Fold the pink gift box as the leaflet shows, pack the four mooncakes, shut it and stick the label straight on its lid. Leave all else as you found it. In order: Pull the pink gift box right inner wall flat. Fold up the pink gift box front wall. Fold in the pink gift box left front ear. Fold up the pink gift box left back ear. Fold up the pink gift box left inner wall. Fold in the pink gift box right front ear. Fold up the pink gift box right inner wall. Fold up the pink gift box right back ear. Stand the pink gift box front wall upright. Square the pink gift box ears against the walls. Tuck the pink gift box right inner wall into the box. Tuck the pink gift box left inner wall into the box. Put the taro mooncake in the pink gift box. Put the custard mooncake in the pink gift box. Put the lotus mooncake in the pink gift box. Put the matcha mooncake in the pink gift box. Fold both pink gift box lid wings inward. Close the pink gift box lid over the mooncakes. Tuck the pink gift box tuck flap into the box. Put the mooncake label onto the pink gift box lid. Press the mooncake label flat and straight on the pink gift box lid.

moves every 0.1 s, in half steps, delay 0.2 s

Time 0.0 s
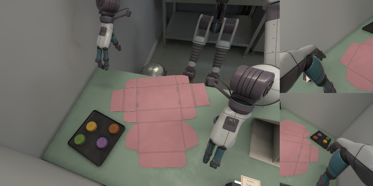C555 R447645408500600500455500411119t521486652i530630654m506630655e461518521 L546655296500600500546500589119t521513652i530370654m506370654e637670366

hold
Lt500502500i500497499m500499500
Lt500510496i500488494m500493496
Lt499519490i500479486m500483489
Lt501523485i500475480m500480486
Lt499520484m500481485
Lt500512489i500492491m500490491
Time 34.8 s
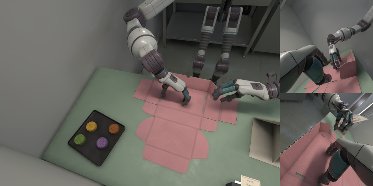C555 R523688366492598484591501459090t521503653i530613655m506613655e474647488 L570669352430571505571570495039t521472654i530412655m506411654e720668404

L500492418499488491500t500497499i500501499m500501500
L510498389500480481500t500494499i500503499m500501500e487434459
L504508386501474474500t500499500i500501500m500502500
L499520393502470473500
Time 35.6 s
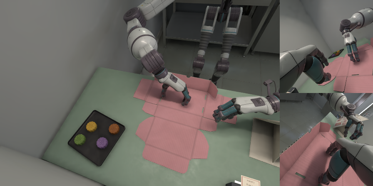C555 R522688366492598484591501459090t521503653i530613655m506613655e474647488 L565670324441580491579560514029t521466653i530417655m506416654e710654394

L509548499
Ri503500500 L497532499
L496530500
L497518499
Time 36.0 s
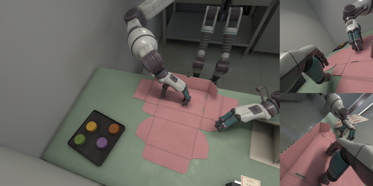C555 R523688365492598484591501459090t521503653i530612655m506613655e474647488 L568683321442580482576561524030t521467653i530417655m506417654e715657397

hold
Lt500504500
L499508498
L497508499t500505501
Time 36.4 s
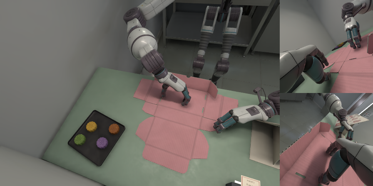C555 R522688366492598484591501459091t521503653i530613654m506613655e474647488 L568686321442580482576560523027t521464653i530417655m506417654e714659397

L488508503t500506501
L476506507
L468508510t500506501
L470508509t501506501
L480508505
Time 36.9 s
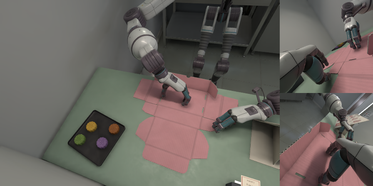C555 R523688365491598484591501459090t521503653i530613654m506613655e474647488 L566686322442580482576560523028t521465653i530417655m506417654e713658397

Lt501506501
L494510501
Lt502505502
Ri502500501 Lt503505502
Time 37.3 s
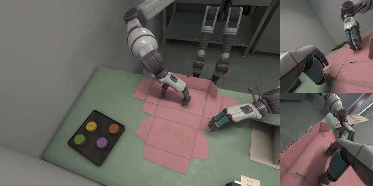C555 R523688366491598484591501459090t521503653i530613654m506613655e474647488 L562686323443580482576560523030t520467653i530417655m506417654e711657396

L489512502
L486512504
Lt504504501
Lt505503501
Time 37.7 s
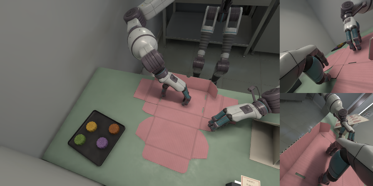C555 R523688366491598484591501459090t521503653i530613655m506613655e474647488 L562685323443580482576560523031t519469654i530417655m506417654e711657396

Lt506502500
Ri502501500 Lt507501500
L492514502
L496502500t508500501e501496497
L497488499
L496474500t508499500
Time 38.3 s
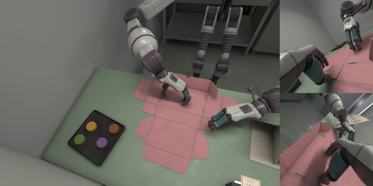C555 R523688366492598484591501459090t521503653i530613655m506613655e474647488 L562685323443580482577560523032t519470653i530417655m506417654e711657395

L491464505
Ri502500500 L486464508t507497500
L477464509t507497500
L471464510t506497500
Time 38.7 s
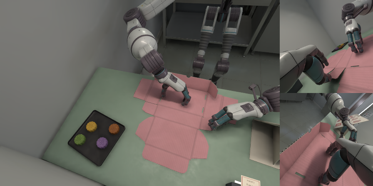C555 R522688366492598484591501459091t521503653i530613655m506613655e474648488 L561680323443580482576560523033t521470654i530417655m506417654e711653394

L464468514t506496499e484466484
L461474516
Ri501501500 L458480516t504497500
L462490514
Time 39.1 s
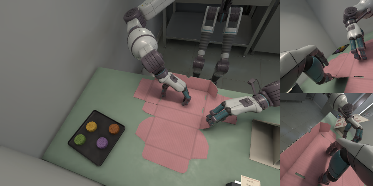C555 R523688366492598484591501459090t521503653i530613654m506613655e474647488 L557672325443580482576560523031t523468653i530417655m506417654e710647391

L473492514502502499500t501501500
L512484523502510499500t500502500
Ri502499501 L554476533501518502500t499502500
L588486534501520502500t498501500
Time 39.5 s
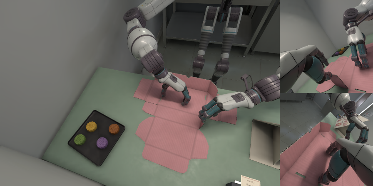C555 R522688366492598484591501459091t521503653i530614654m506613655e474647488 L550669329443580482577560523028t526465653i530417655m506417654e705644389

L601506528501520502500t497501500e575538539
L602522523500522500500t497501500e569540541
L600530519502522499500e562542542
L595542518502520499500e555542542
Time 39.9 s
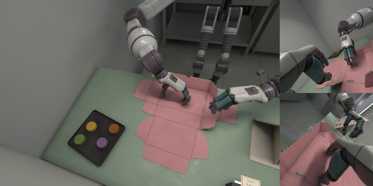C555 R523688366492598484591501459090t521503653i530613655m506613655e475647488 L565666336441580490579560513029t524467653i530417655m506417654e718649395

L592550513503520501500t499500500e547538540
L587560509503522501500e535536535
L578566502502520499500
L548556499502514499500
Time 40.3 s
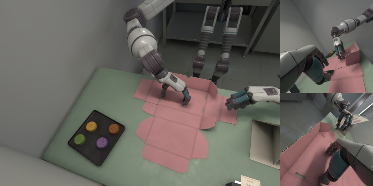C555 R523688366492598484591501459091t521503653i530613655m506613655e474647488 L585674340440580498580560502030t522467653i530417655m506417654e730657403

L518540499502506499500
L499530498
Ri501500500 L497528499
L499518498
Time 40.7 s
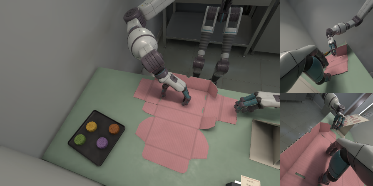C555 R523688366492598484591501459090t521503653i530613655m506613655e474647488 L596683341439579504579561494030t521467653i530417655m506417654e733663408

Lt500503501
L498510497
Lt500506502
L496508498t500508502
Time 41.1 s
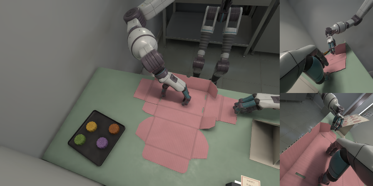C555 R523688366492598484591501459090t521503653i529613655m506613655e474647488 L596687341440580504580560494025t522463652i530417655m506417654e733664408

L487506501
Ri502499500 L478504506t500509502
L472504507t500509501
L474504506e490498494
L481506504t500507501
